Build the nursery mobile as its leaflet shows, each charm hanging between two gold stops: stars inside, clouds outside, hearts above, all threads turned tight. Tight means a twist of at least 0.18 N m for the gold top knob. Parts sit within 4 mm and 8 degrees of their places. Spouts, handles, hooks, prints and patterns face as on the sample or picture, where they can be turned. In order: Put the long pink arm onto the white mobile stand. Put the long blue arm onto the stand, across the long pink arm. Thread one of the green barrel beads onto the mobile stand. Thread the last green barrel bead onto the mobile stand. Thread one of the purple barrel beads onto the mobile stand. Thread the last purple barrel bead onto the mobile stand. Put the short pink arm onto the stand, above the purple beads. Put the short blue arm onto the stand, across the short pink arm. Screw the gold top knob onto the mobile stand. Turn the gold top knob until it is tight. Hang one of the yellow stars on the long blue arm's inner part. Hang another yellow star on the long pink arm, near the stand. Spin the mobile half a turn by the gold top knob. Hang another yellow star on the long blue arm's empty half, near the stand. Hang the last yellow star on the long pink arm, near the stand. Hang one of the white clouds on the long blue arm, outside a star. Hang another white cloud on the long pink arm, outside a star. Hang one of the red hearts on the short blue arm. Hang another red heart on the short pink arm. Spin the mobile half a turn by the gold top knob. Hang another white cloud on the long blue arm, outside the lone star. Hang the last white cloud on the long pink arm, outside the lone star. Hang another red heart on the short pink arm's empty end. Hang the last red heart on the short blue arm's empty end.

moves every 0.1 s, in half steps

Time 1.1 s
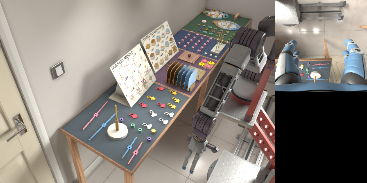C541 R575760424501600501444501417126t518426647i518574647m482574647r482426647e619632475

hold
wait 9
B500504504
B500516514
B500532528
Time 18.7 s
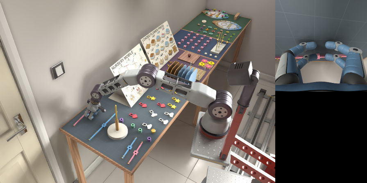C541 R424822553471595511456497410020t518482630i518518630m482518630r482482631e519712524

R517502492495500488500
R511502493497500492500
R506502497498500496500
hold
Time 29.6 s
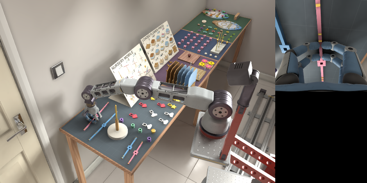C541 R429823543501600500412501547003t518490629i518509630m482509630r482490630e515731521

R518424494498502496500
R541402488495504492500
R557382485497506492500
R563372480499508494500
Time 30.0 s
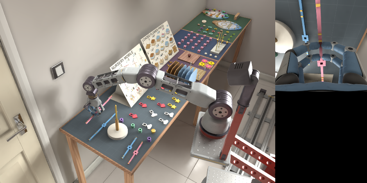C541 R437803541505600498413505550003t518490629i518509630m482509630r482490630e519710521

R562370476500510498500
R564368476502510502500
R570374474504510504500
R578380469504508504500
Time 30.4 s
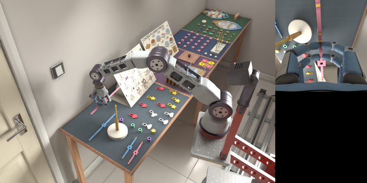C541 R451777536503600500417502556003t518490629i518509630m482509630r482490630e532680516

R583396464502506502500
R583412462500502502500
R577434465
R567452468500498500500
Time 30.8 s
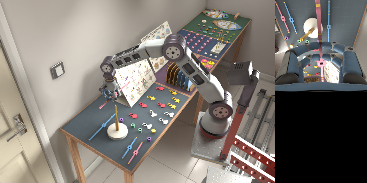C541 R467761529500600500418500557003t518490629i518509630m482509630r482490630e549659510

R548482478
R525508488498498500500
R508520497
hold
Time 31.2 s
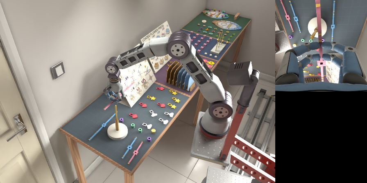C541 R472761527500600500417500556003t518490629i518509630m482509630r482490630e554654509

R500502500
hold
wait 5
R492502481500504500500
R486502459500506500500
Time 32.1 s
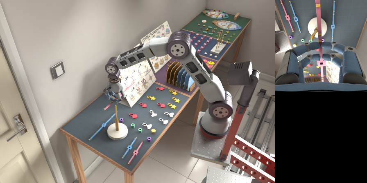C541 R472761527500600499417501556003t518490629i518509630m482509630r482490630e554655508

R478504436502510498500
R475502428502512498500
R476504432500512500500
R481502449498510500500
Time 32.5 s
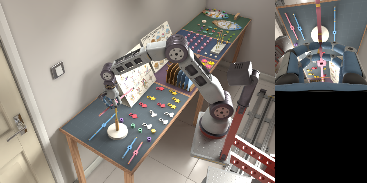C541 R467762512501600500422501563003t518490629i518509630m482509630r482490630e551656502

R489502471
R495500488
Rt500505498m500488493r500513492
hold
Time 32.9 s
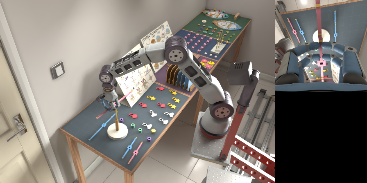C541 R466762509501600500424501565003t518490629i518509630m482509630r482490630e550657501

hold
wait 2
R500502500
hold
R500506500
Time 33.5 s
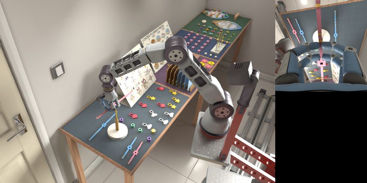C541 R466762509501600500424501565003t518490630i518509630m482509630r482490630e550657501

R500508500502500502500
R500512500
R500510500500500500500
R500510500
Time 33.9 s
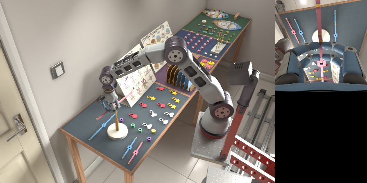C541 R466765509501600500424501565003t518490630i518509630m482509630r482490630e549658501

R500510500
R500510500
R500512500
R500510500
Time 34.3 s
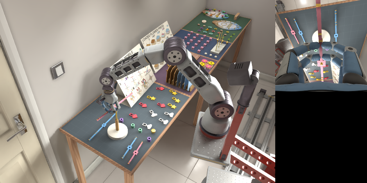C541 R466766509501600500424501565003t518490630i518509630m482509630r482490630e548658501

R500510500
R500508500
hold
hold
hold
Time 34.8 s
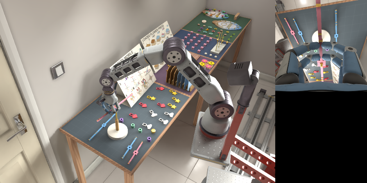C541 R466768509501600500424501565003t518490630i518509630m482509630r482490630e548659501

R500526502
R500554502
R500580502
R500586500
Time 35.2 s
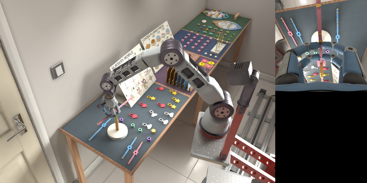C541 R466777509501600500424501565003t518490630i518509630m482509630r482490630e544662501

R500592502
R500586502
R500564502
R498540502500502502500
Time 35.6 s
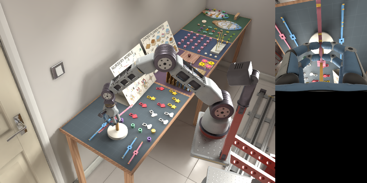C541 R466793509501600500424501565003t518490630i518509630m482509630r482490630e538669502

R498520504500508502500
R497508506500514500500
R495500507500518500500
R495500507500518500500
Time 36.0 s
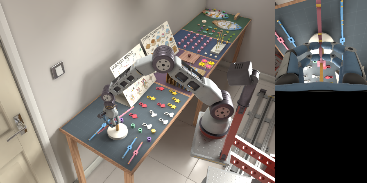C541 R465796509501600500429501571003t518490630i518508630m482509630r482490630e536671502

R495500507500518500500
R495502507500516500500
R495502507500516500500
R494502505500514500500
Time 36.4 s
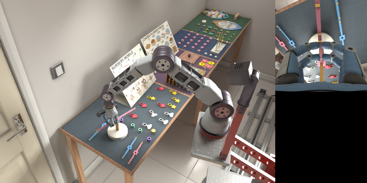C541 R464796510501600500438500578003t518489630i518508630m482509630r482490630e536671503

hold
hold
hold
R498502500
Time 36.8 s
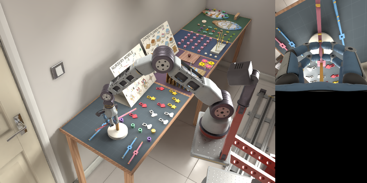C541 R464796511501600500441500580003t518489630i518508630m482509630r482490630e536671503

hold
R500500498500492500500
R501500494500486500500
R501500494500482500500
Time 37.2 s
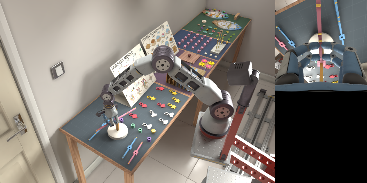C541 R464796511501600500438500579003t518490630i518508630m482509630r482490630e536671503

R501500494500484500500
R502500496500488500500
hold
hold
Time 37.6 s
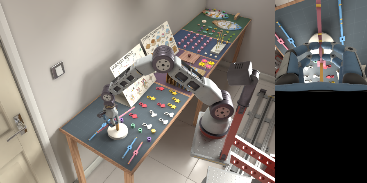C541 R465796510501600500431501572003t518490630i518508630m482509630r482490630e536671503

hold
Rt500503498i500495497m500494497r500507496
Rt500501500i500499500m500499500r500501500
Rt500499500i500501500m500501500r500499500
Rt500499500
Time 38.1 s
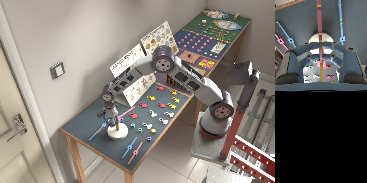C541 R465796510501600500431501572005t518489630i518510631m482510630r482489630e536671503

Rt500499500i500501500m500501500r500499500
Rt500498500m500501500r500499500
Rt500495500i500505500m500505500r500495500
Rt500491500i500510500m500509500r500491500
Rt500493500m500509500
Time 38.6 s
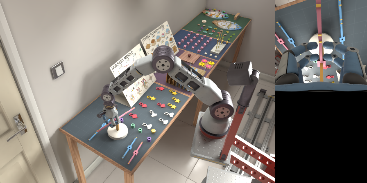C541 R465796510501600500431501572015t518483630i518514630m482515630r482484631e536671503

hold
Ri500503500
hold
hold
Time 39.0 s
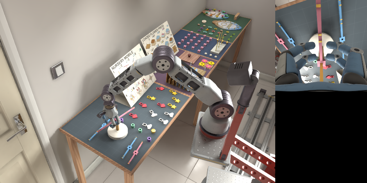C541 R465796510501600500431501572026t518479630i518521631m482521630r482479631e536671503

hold
R496490498
R491472495
R472456500500498502500
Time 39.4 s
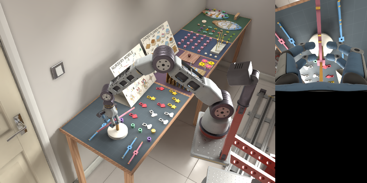C541 R464794510501600500431500572026t518479630i518521631m482521630r482479631e537670502

R447448519500492504500
R425470541504484504500
R414512554510472501500
R420562553514466499500
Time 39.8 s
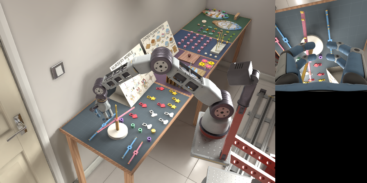C541 R451788516499600503423497564026t518479630i518521631m482521630r482479631e532676505

R440592544512468497500
R462600525504478498500
R483598510494492499500
R498578498488502499500
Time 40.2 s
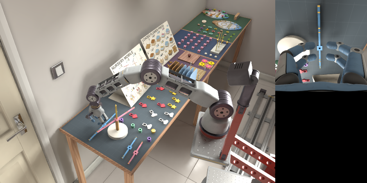C541 R442804522500600507414497551026t518479630i518521631m482521630r482479631e522695508

R504558496488504501500
R503534494
R502516498
R500502498498500500500
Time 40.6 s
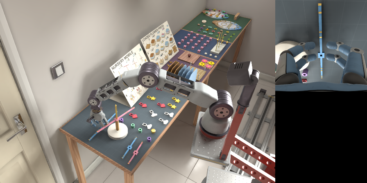C541 R442815521500600501415500553026t518479630i518521631m482521630r482479631e520699509

hold
R500500500
hold
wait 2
R500522498t500505500i500497500m500497500r500504500
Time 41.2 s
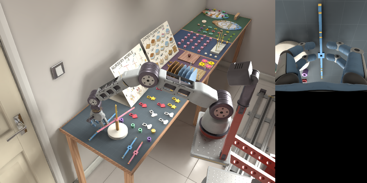C541 R442815521501600500415501553026t518479630i518521631m482521630r482479631e520699509

R500544498i500495500m500495500r500505500
R500556498i500495500
R500546500500502500500t500504498i500493497m500493497r500507497
R500528500t500499500i500499500m500499500r500501500
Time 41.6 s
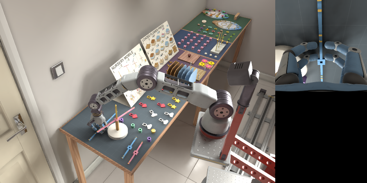C541 R442824521501600500415501553015t518484630i518515630m482516630r482485630e518706510

Rt500499500i500498499m500498499r500502499
R500500500t500505498i500490496m500490496r500510496
Rt500501501i500501501m500501501r500499501
hold
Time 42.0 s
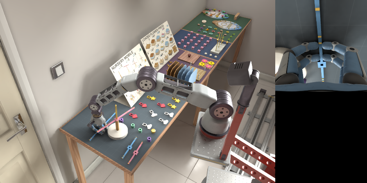C541 R442826521501600500416501554006t518487629i518510628m482511628r482490628e518707510

Rt500497502m500506503r500494503
Rt500502501i500497501m500501501r500499501
Rt500505501m500500501r500500501
hold
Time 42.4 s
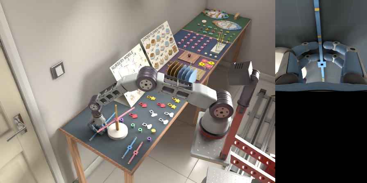C541 R442825521501600500416501554008t518488631i518512631m482515630r482486630e518706510

Rt500505500i500495500
Rt500500499i500498499m500497499r500502499
Rt500503497i500493496m500493496r500507496
Rt500506495i500489493m500489494r500511494
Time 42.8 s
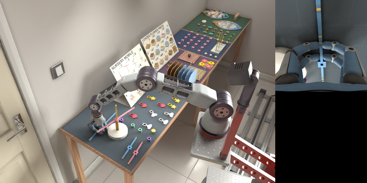C541 R442826521501600500416501554003t518490630i518509630m482511629r482490629e518706510

Ri500488493m500490494r500511494
R500488500i500489494m500492496r500508496
R500464502502502500500
R505434510502518500500
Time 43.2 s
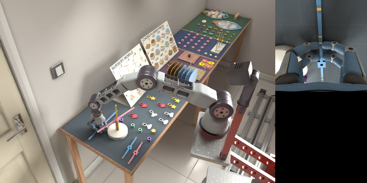C541 R442821521501600500416500555003t518490630i518509630m482510628r482490628e518704510

R510410521500544500500
R517394533502566500500
R523384538506578497500
R528378540510582499500
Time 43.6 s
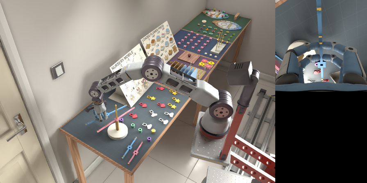C541 R446803526501600502444499583003t518490630i518509630m482510628r482490628e525690511

R532372539512584501500
R535370535512584505500
R541372528512584505500
R544384516510582505500
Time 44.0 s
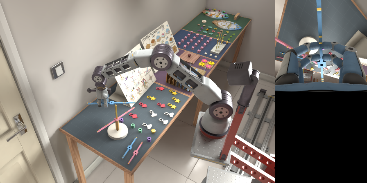C541 R454774535502599510506489599003t518490630i518509630m482510628r482490628e536673511

R544398500505582508500
R541420482497580508500
R537440467489574507500
R529468461484562505500
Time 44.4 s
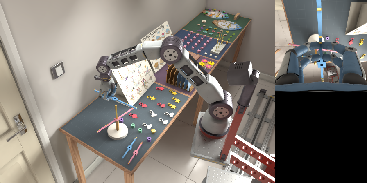C541 R461759530501600506556494582003t518490630i518509630m482510628r482490628e546661509

R523490464484550503500
R514510475490534501500
R507526487494516501500
R502524496
